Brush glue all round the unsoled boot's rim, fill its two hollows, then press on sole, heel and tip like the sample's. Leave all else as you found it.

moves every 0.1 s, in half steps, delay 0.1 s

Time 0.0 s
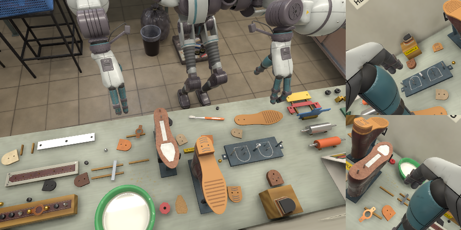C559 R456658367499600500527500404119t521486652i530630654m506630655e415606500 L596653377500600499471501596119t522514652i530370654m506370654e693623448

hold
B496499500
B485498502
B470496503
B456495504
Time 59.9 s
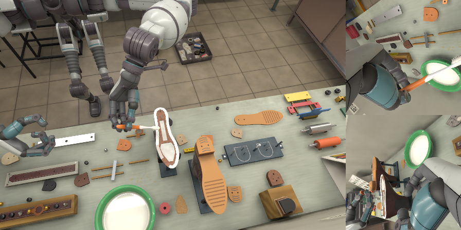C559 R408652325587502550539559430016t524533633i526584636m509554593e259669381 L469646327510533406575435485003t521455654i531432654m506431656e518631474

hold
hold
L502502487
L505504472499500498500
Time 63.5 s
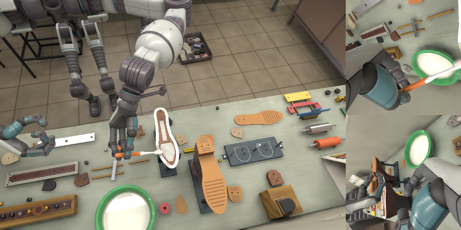C559 R408652325587502550539559430016t524533633i526584636m509554593e259669381 L469656308512530405569429486004t520455653i531432653m506430656e511633459

L493502522
L493500522
L493500522
L495496515
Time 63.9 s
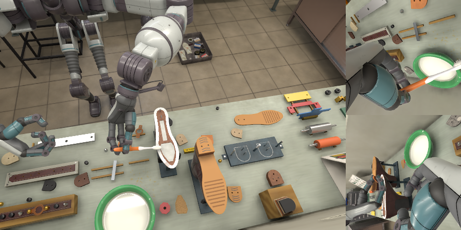C559 R408652325587502550539559430016t524533633i526584636m509554593e259669381 L467656313512530405569429486004t520455653i531432653m506430656e513633463

L498490507
L501480502
L500470500
L500464500e494478500
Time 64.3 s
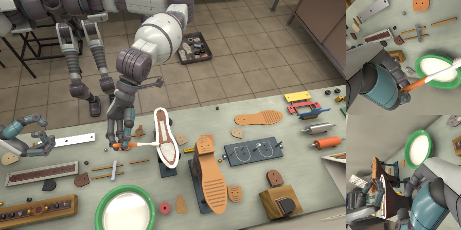C559 R408652325587502550539559430016t524533633i526584636m509554593e259669381 L467653315511530405569429486004t521455653i531432654m506430656e513633464

L500464500
L500474500
hold
hold
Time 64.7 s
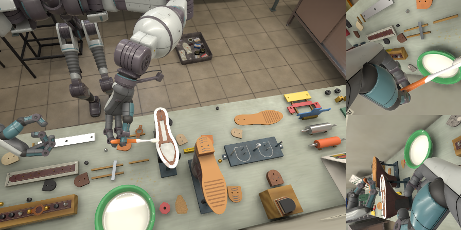C559 R408652325587502550539559430016t524533633i526584636m509554593e259669381 L467647315511530405569429486004t521455653i531432654m506430656e512629464

hold
L505502490
L510504478498500501500
L517508459
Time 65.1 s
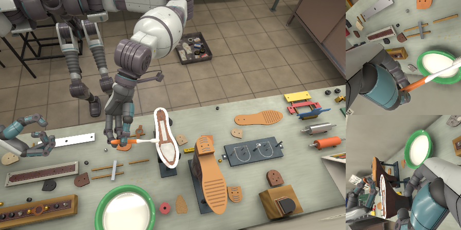C559 R408652325587502550539559430016t524533633i526584636m509554593e259669381 L467647315511530405569429486004t521455653i531432654m506430656e512629463

L524510445498500504500
L527510440498500507500e479514460
L526512444e478512461
L522506458497500503500e483508470
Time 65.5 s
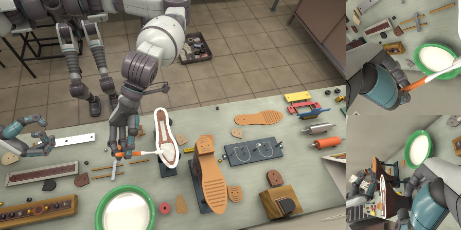C559 R408652325587502550539559430016t524533633i526584636m509554593e259669381 L471648305511530405571431486004t521455653i531432654m506430656e509632456

L514504473
L507500486
hold
hold
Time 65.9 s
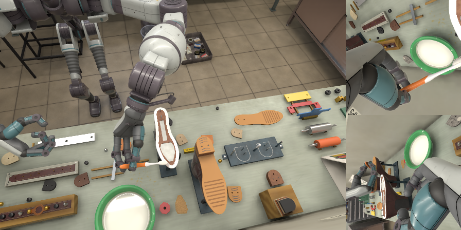C559 R408652325587502550539559430016t524533633i526584636m509554593e259669381 L475650297509529405572432486004t521455653i531432654m506430656e506634451

hold
L504510499499498498500
L507520496499496496500
L507526496
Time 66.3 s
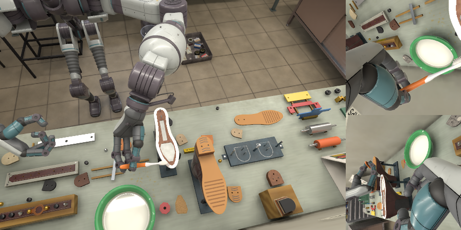C559 R408652325587502550539559430016t524533633i526584636m509554593e259669381 L475650297510529405572432487004t521455653i531432654m506430656e506634451

L504522499500498497500
L501518502
L498510504500498500500
L497506505
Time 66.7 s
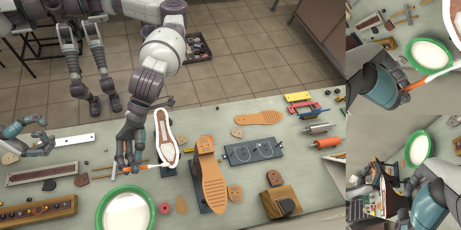C559 R408652325587502550539559430016t524533633i526584636m509554593e259669381 L477655297513528405571430489004t520455653i531432654m506430656e506636451

L494502505
L495498504
L498492501
L500480500e497484503
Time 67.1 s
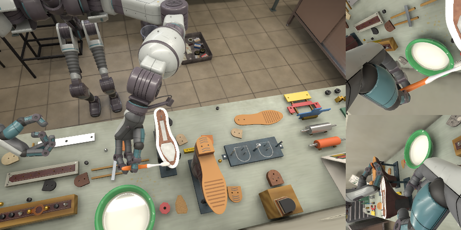C559 R408652325587502550539559430016t524533633i526584636m509554593e259669381 L476655297513528405571430489004t520455653i531432653m506430656e507636452

L500470500
L498460501
L498462501
L500476500
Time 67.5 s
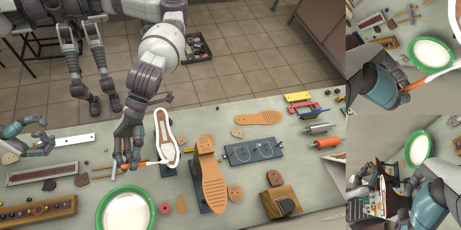C559 R408652325587502550539559430016t524533633i526584636m509554593e259669381 L476650298513528405571430489004t520455653i531432654m506430656e506632452

hold
hold
hold
L504510499
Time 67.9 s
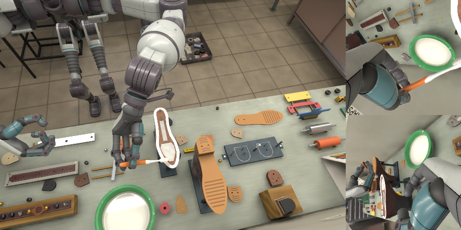C559 R408652325587502550539559430016t524533633i526584636m509554593e259669381 L476647298513528405571430489004t520455653i531432654m506430656e506631452

L507520496497498500500
L513528494497496500500
L513530494497496500500
L509528495e504506505
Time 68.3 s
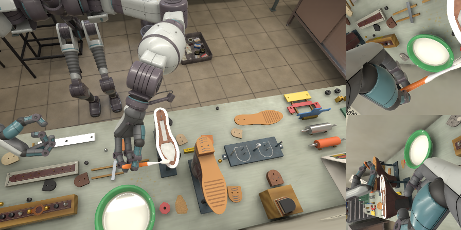C559 R408652325587502550539559430016t524533633i526584636m509554593e259669381 L477650297515527405571430491004t520455653i531432654m506430656e506634452

L503522497
L500512503
L495508507
L494504508
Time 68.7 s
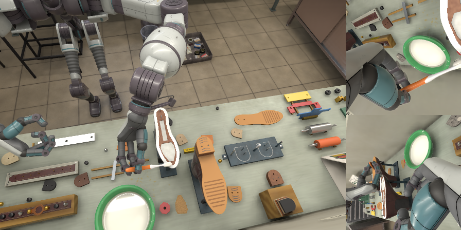C559 R408652325587502550539559430016t524533633i526584636m509554593e259669381 L478655296515526405571430492004t520455653i531432653m506430656e507635453

L494502508
L495500507
L494500505
hold
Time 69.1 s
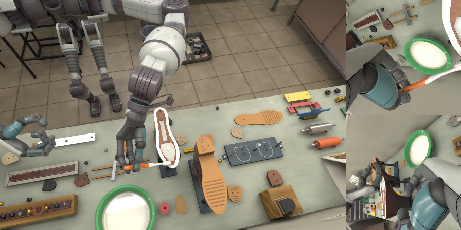C559 R408652325587502550539559430016t524533633i526584636m509554593e259669381 L477655298515526405571430492004t520455653i531432653m506430656e508635454

hold
hold
L501496502
L501490502
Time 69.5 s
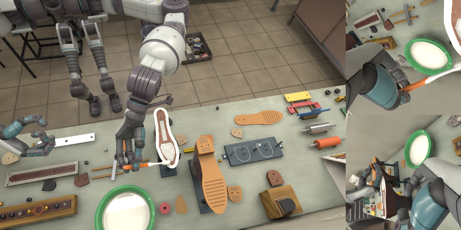C559 R408652325587502550539559430016t524533633i526584636m509554593e259669381 L477655298515526405571430492004t520455653i531432653m506430656e508635454

L500480500498498501500
L499470498
L498462501500500500500
L500464500
